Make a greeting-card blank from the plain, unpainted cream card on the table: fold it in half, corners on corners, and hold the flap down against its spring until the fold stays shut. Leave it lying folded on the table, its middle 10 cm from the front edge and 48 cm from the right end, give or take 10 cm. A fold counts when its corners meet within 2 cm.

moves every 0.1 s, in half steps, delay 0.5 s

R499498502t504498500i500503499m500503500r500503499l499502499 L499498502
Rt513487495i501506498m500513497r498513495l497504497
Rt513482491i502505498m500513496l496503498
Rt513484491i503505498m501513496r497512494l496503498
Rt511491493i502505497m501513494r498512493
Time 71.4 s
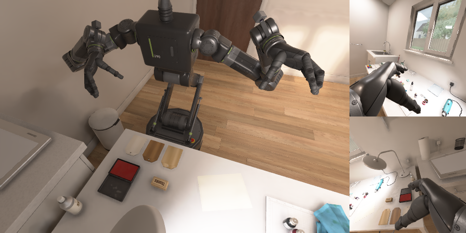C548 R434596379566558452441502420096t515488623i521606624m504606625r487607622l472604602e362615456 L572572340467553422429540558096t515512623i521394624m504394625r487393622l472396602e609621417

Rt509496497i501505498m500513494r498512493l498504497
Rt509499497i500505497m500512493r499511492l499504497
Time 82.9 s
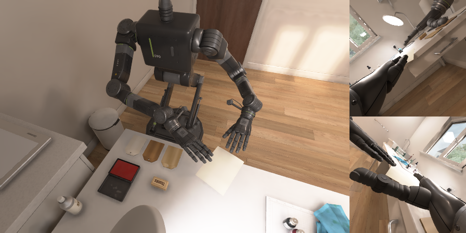C548 R521671342530590467561455434096t622501532i527643597m504653602r483644598l460626582e426632417 L569678364471586459548551572030t555396574i527355595m505347602r483355597l460378587e591648476

hold
hold
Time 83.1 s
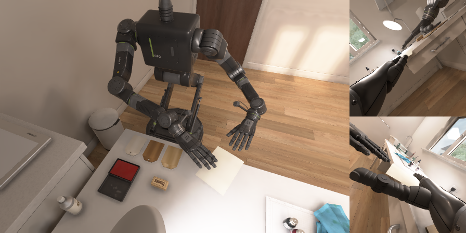C548 R523673340529591469562458434096t622501532i527643597m504653602r483644598l460626582e430628415 L572683365466584458552554566030t555396574i527355595m505347602r483355597l460378587e588651473

R505512493503498502500 L488512496500496500500
R508524489507496505500 L480524490500494500500
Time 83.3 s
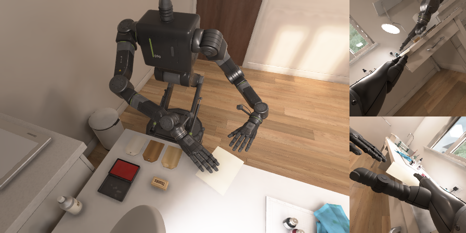C548 R524674339528591470562459433096t622501532i527643597m504653602r483644598l460626582e432627414 L573686364464583458554556563030t555396574i527355595m505347602r483355597l460378587e588652472

R505528489504496505500 L474520481
R501524496 L473504473
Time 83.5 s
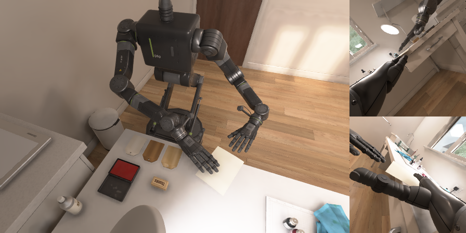C548 R524674339528591470562459433096t622501532i527643597m504653602r483644598l460626582e432627414 L573686364463583458555556562030t555396574i527355595m505347602r483355597l460378587e588652471

R497514500 L474486471501500498500
R496510502 L475472473502500497500
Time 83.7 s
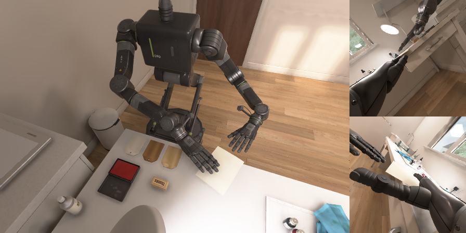C548 R524674339528591470562459433096t622501532i527643597m504653602r483644598l460626582e433626414 L573686364463583458555556562030t555396574i527355595m505347602r483355597l460378587e587653471

L481456479504500498500
L486444485504498498500
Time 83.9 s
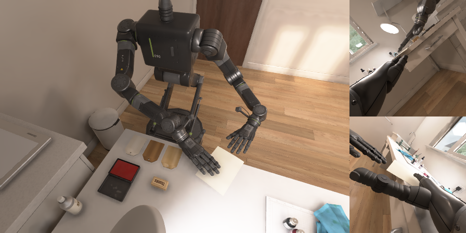C548 R525678337526593473564462433096t622501532i527643597m504653602r483644598l460626582e436624412 L571689363464583457553556563030t555396574i527355595m505347602r483355597l460378587e586654470

L486438485505498496500
L481440482507500493500
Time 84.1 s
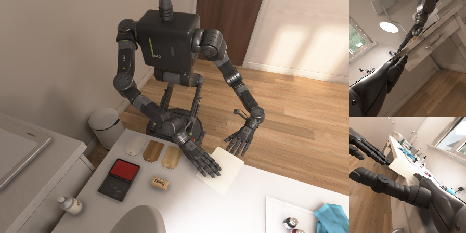C548 R525679337526592472565462434096t622501532i527645595m504655600r483646596l460626582e437624413 L568689360464583457553556563030t555396574i527355595m505347602r483355597l460378587e586655468

L479444478509500491500
L477446476509500491500e548460461
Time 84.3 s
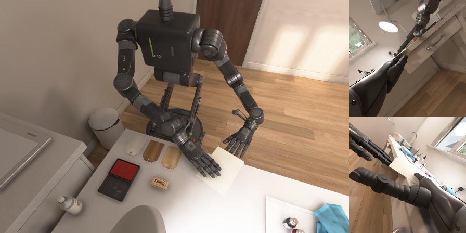C548 R525680337527592472564461434096t622501532i527645595m505655599r483646596l460626582e437624413 L566686357465584458554554564030t555396574i527355595m505347602r483355597l460378587e588653466

L475452473511500491500
L474458471511500491500m499500499
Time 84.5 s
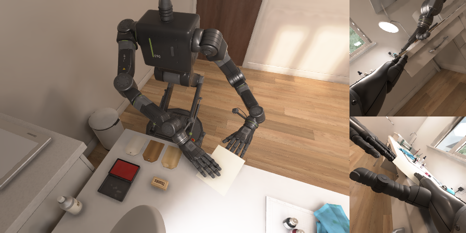C548 R525680337527592472564461434096t622501532i527645595m505655599r483646596l460626582e437625413 L564681356466585459554553565030t555396574i527355595m505347602r483355597l460378587e592651465

L470462466511500491500
L467470464511502491500
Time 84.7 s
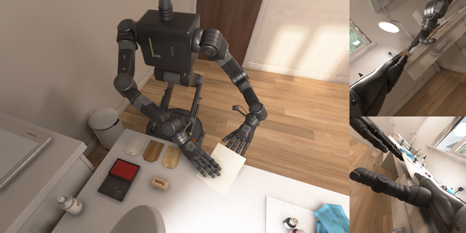C548 R525680337527592472564461434096t622501532i527645595m505655599r483646596l460626582e437625413 L563675354468587462556550567030t555396574i527355595m505347602r483355597l460378587e596647462

L466480461510500490500m500498498
L467492464510500490500
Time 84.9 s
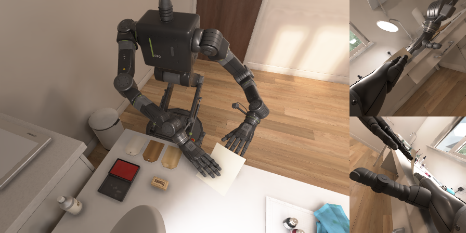C548 R525680337527592472564461434096t622501532i527646594m505655599r483646596l460626582e437625413 L560669351472590466557544569030t555396574i527355595m505347603r483355597l460378587e602643458

L470500466510500493500
L474506471510500493500
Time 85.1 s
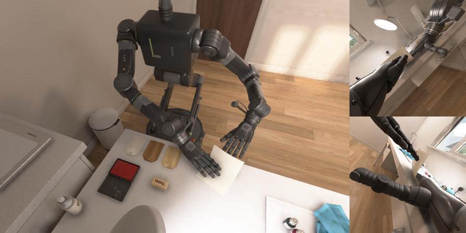C548 R525680337527592472564461434096t622501532i527646594m505655599r483646596l460626582e437625413 L558666349474591469558541570029t555396574i527355595m504348603r483355597l460378587e605639452

L479512478507500493500
L484514484507500493500
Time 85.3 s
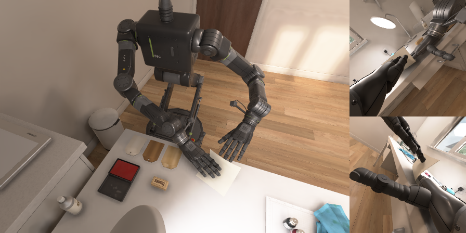C548 R525680337527592472564461434096t622501532i527646594m505655599r483646596l460626582e437625413 L555663345477593473560536572030t555396574i527355595m504348602r483355597l460378587e607636444

L491516489506500495500m501500500
L491516491
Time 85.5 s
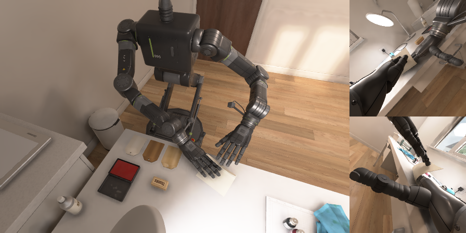C548 R525680336527592472564461434096t622501532i527646594m505655599r483646596l460626582e437625413 L552663341480595476561531573030t555396574i527355595m504346601r483355597l460378587e608634438

L493514495502500497500m500501501
L496508499
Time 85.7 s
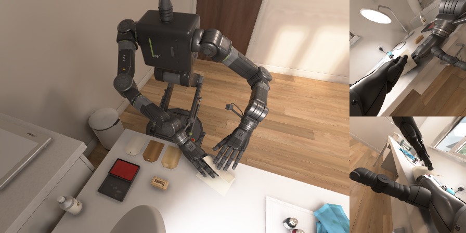C548 R525680336527592472564461434096t622501532i527646594m505655599r483646596l460626582e437625413 L550664338483596480562527574030t555396574i527355595m504346601r483355597l460378587e608632433

L499496502m500501501
L500490503
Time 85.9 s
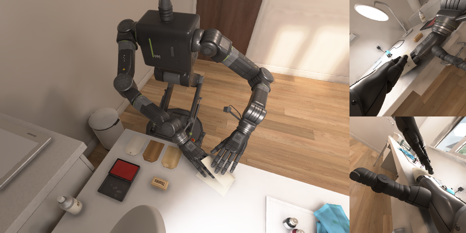C548 R525680336527592472564461434096t622501532i527646594m505655599r483646596l460626582e437625413 L548667337485597483562523575030t555396574i527355595m504346601r483355597l460378587e607632430

R498496503 L500488503m500501501
R495488507
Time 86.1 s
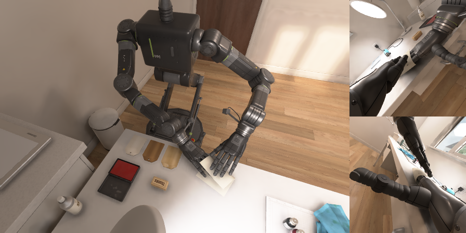C548 R525680336527592472564461434096t622501532i527646594m505655599r483646596l460626582e437625413 L548668336486598483563522575031t555396574i527355595m505346601r483355597l460378587e607632429

R480486520
R464490536
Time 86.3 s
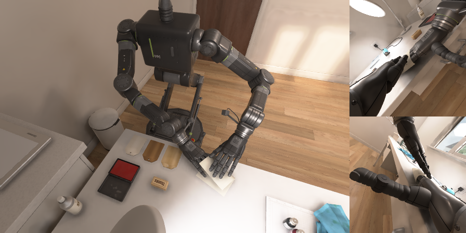C548 R525680336527592472564461434096t622501532i527646594m505655599r483646595l460626582e437625413 L548669336487598484563521575030t555396574i527355595m505346601r483355597l460378587e607632429

R450494553
R443494562
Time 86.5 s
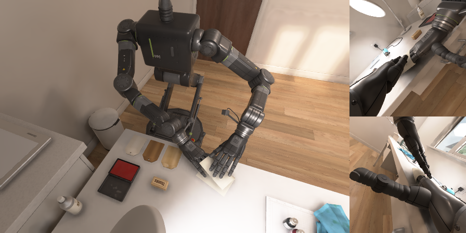C548 R525680336527592472564461434096t622501532i527646594m505655599r483646596l460626582e437625413 L548668336487598484563521575030t555396574i527355595m505346601r483355597l460378587e607632429

R437490568 Lm499500501
R437486563 L499502502
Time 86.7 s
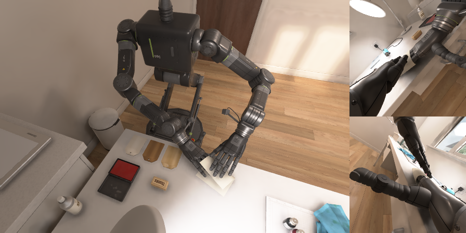C548 R525679337526592472565462434096t622501532i527644596m505654601r483645597l460626582e434625413 L548667336487598484563521575030t555396574i527355595m505347602r483355597l460378587e607632429

R441480544502500501500 L497512498496500502500
R446476520503500502500 L493522495495500504500
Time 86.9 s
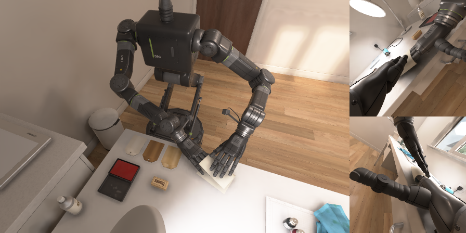C548 R521678341526593473565462434096t622501532i527644596m505654601r483645597l460626582e426627415 L548667336486598484563521575030t555396574i527355595m505347602r483355597l460378587e607631429

R460474498 L493528495494500505500m500500499
R472480487 L493530495493500507500
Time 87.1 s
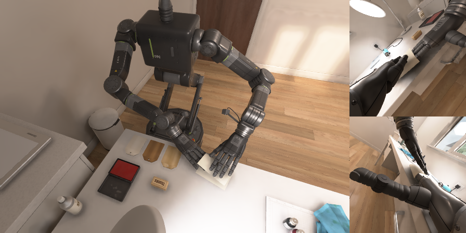C548 R514677348526593473564462433096t622501532i527644597m505654602r483645597l460626582e417630418 L548667336487598484563521575030t555396574i527355595m505347602r483355597l460378587e607631429

R485484480 L497528498494500505500m501500499
R492488477 L497522500495500504500
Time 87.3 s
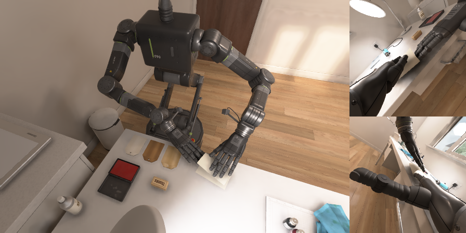C548 R508676354526593473564462433096t622501532i527644597m505654602r483645597l460626582e409631421 L548668336486598484563521575030t555396574i527355595m504346602r483355597l460378587e607632429

R500492480 L499516502496500502500
R502498487 L499510502496500502500t500500501
